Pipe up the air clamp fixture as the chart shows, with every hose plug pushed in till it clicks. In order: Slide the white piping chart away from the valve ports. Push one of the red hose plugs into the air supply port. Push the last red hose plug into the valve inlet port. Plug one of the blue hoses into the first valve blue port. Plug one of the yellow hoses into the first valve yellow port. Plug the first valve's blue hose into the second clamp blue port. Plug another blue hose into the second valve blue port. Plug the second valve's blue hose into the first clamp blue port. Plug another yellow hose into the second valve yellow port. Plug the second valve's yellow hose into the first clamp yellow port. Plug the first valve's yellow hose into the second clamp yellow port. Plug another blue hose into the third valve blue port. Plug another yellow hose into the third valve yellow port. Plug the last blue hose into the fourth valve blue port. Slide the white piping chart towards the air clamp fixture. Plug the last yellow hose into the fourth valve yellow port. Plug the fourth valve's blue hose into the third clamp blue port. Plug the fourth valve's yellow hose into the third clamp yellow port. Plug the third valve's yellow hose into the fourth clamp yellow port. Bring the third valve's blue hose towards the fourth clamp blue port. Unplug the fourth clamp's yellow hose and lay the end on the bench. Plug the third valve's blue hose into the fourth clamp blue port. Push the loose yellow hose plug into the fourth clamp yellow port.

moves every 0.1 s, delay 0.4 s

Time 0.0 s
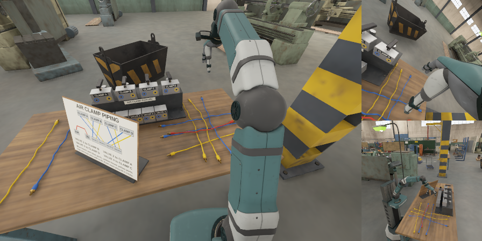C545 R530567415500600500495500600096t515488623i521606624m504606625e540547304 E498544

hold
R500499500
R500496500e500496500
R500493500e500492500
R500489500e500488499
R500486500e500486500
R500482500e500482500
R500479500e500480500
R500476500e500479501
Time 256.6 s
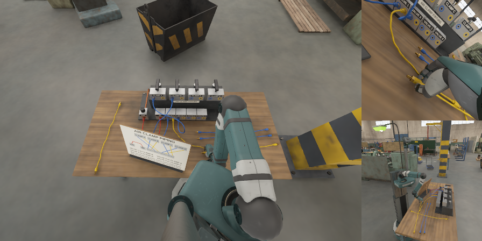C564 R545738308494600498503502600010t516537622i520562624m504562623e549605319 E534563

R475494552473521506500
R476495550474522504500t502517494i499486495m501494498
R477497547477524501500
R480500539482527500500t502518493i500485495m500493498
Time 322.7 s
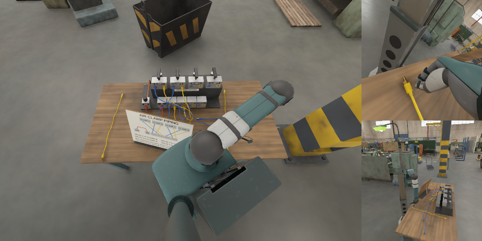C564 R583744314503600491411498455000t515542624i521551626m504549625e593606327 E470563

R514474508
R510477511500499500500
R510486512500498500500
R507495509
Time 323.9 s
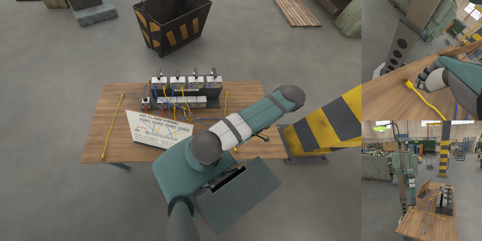C564 R600734318502600491408499462000t515542624i521551626m504549625e596601322 E470563

hold
hold
hold
Rt501502499i500498499m500501500
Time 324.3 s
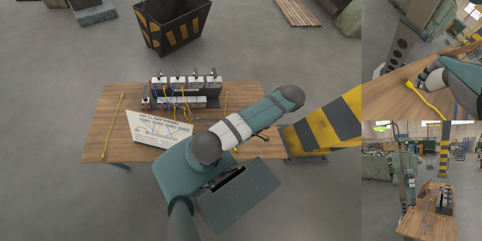C564 R600734318502600491408499462000t515542624i521551626m504549625e596601322 E470563

Rt501497500i500504500m500507500
Rt500489500i500515501m500511500
Rt500485500i500516501m500515500
Ri500512499m500512500
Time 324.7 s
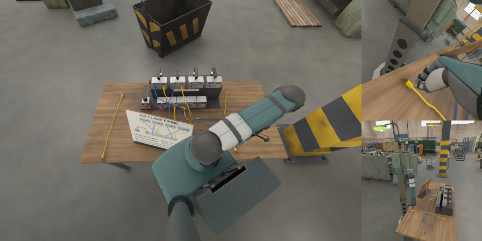C564 R600734318502600491408499462000t515542624i521551626m504549625e596601322 E470563

Rt500493500
Ri500501499
hold
hold
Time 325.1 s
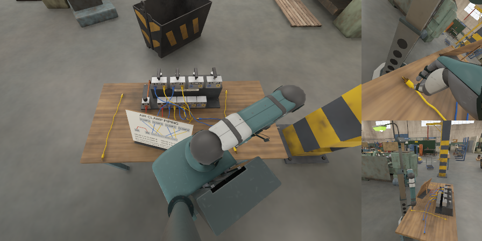C564 R600734318502600491408499462018t515531624i521565626m504562625e596601322 E470563

R499500500
hold
R499500500
hold
hold
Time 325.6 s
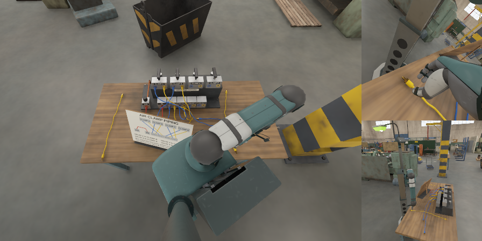C564 R600734318502600491408499462026t515526624i521567625m504567625e596601322 E470563

R499506498
R499514496500501500500
R500520495
R500521496500501500500
R500518498
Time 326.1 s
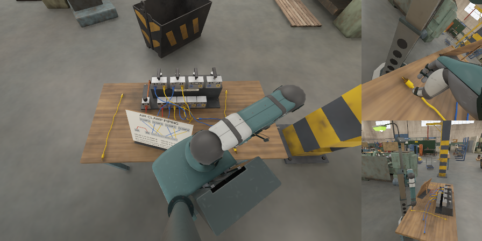C564 R600735318502600491408499462026t515526624i521567625m504567625e596601322 E470563

R499514499
R500508500
hold
hold
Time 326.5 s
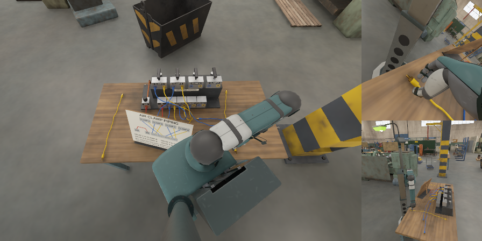C564 R600743317502600490407498463026t515526624i521567625m504567625e597609321 E470563

Rt500505500i500496500m500496501
hold
Rt500505500i500496500
R500502500t500504500i500496500m500496500
Rt500504500i500496500m500496500
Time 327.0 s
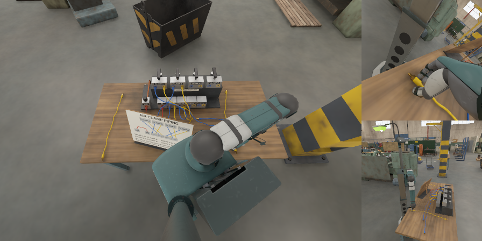C564 R600745316502600491407499463025t515527624i521567625m504567625e597610321 E470563

Rt500504500i500496500m500496500
Rt500499500i500501500m500496501
Rm500496501
Rm500496501
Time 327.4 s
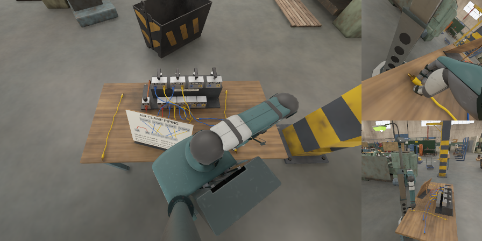C564 R600745316502600491407498463015t515532624i521562625m504562625e598610321 E470563

Rm500496500
Rm500495500
Rt501506499i499496499m501500500
Rt501515495i499491497m501498498
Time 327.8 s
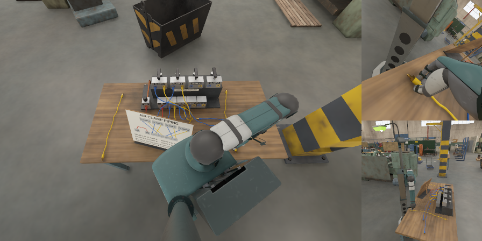C564 R600745316502600491407498463013t515531624i521563625m504556625e598610321 E470563

Rt502524492i499486495m501495497
R500500500t502524491i499486495m500493497
R499493500
R499484501
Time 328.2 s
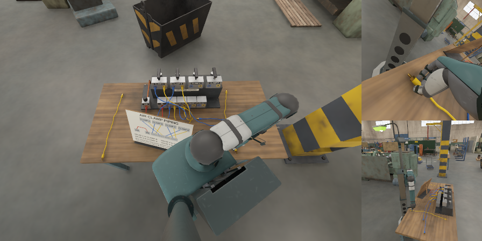C564 R600745316502600491407499463010t516533624i521561625m504555625e598610321 E470563

R500471503500500499500i500486495
R501461505500500498500
R501451509500500496500
R501444512500500495500
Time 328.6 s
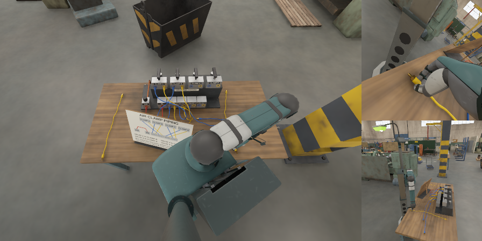C564 R600743316502600491407499463008t515535624i520560625m504555625e597607321 E470563

R501441516501499494500
R502440518501499493500
R503440519501500492500
R503440519502501492500
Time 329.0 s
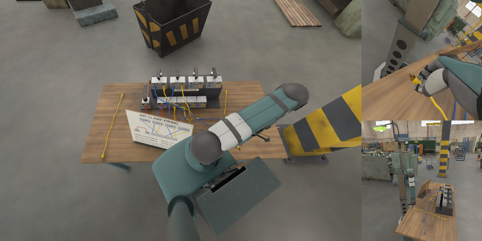C564 R600723320508599491407504463008t515535624i521560625m504555625e592588322 E470563

R503440519502501492500
R502440519501502492500
R503440519501504492500
R503440519501505492500
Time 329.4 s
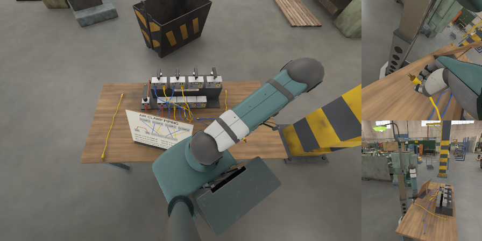C564 R601701327518598493408514463008t515535624i521560625m504555625e580565320 E470563

R503439518500507492500
R503439517500509493500
R504440517499510493500
R504440517499512493500
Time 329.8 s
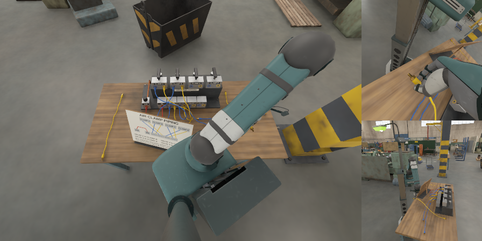C564 R603675335530595495409527467008t515535624i521560625m504555625e565548315 E470563

R504440518499513493500
R504439518500513493500
R504440517500513493500
R504443516500513494500
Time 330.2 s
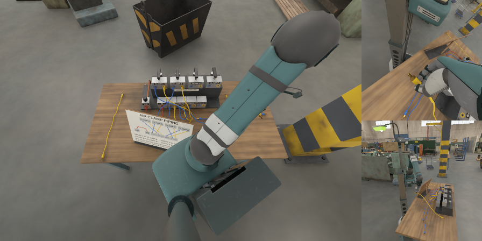C564 R604649343539591490409537479008t515535624i521560625m504555625e554539309 E470563

R504449514500512495500
R504455513501511495500
R503463511501509496500
R502470509500508497500
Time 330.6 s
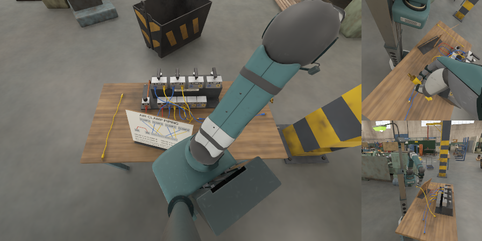C564 R605621350546587481412547498008t515535624i521560625m504555625e547535305 E470563

R501478507500506498500
R501484505500504499500
R501491502
hold
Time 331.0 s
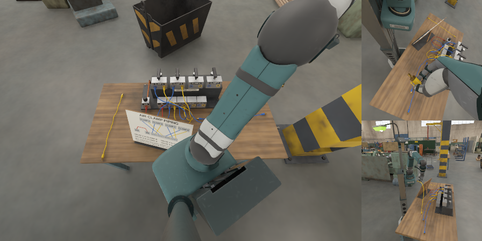C564 R606606354548584476415551509008t515535624i521560625m504556625e545535304 E470563

hold
hold
R500500500501500499500
hold
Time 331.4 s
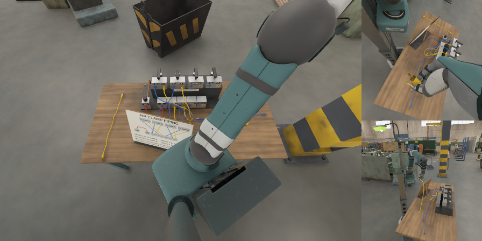C564 R607600356548584474416552513008t515535624i521560625m504556625e546535305 E470563

hold
hold
hold
hold
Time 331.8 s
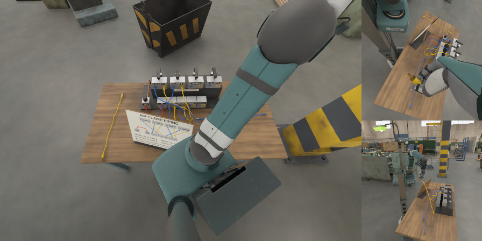C564 R607600356548584474416553514008t515535624i521560625m504556625e545535304 E470563

R500499499500505499500
R500499498499512498500
R500498496499520497500
R501498495499526495500
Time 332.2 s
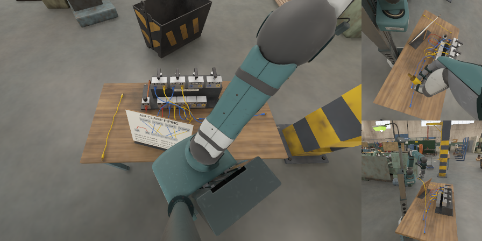C564 R607600356549584474416553514008t515535624i521560625m504556625e545535304 E470563

R501497494500530495500
R501496493500532495500
R502496493500534495500
R502497493500534495500
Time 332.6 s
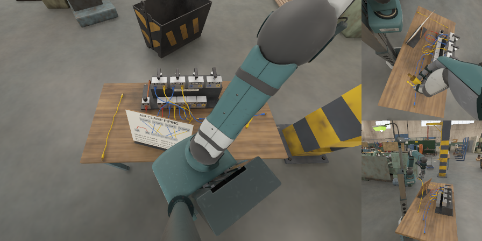C564 R607600354545582464423556530008t515535624i521560625m504556625e545535304 E470563

R502497493501534495500
R502496492501534495500
R502496492501534496500
R503497492501534496500
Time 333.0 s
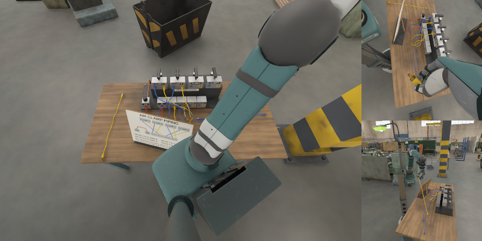C564 R607598351529578445449561561008t515535624i521560625m504556625e545534302 E470563

R503499492501534497500
R502502490501534497500
R498515489502531497500
R494529491502526497500
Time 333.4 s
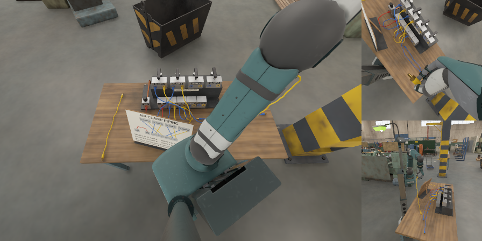C564 R607597347504578438488562577008t515535624i521560625m504556625e545533299 E470563

R485543498501517499500
R477552506500508500500
R471556512500503500500
R468554514500502499500
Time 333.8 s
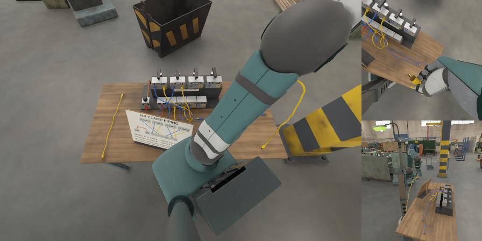C564 R606601343479580443527561575008t515535624i521560625m504556625e542532296 E470563

R467552514501503499500
R466552514501504499500
R466552514500505500500
R465552514500507500500
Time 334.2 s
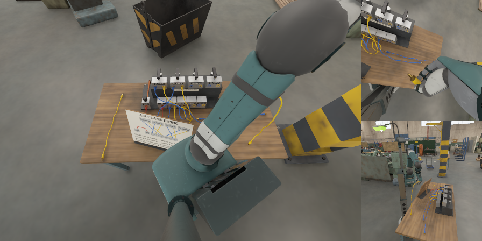C564 R596622346472580446536561571008t515535624i521560625m504556625e541532297 E470563

R464552514500509500500
R463551513501511499500
R463550513501512499500
R463550513501512499500
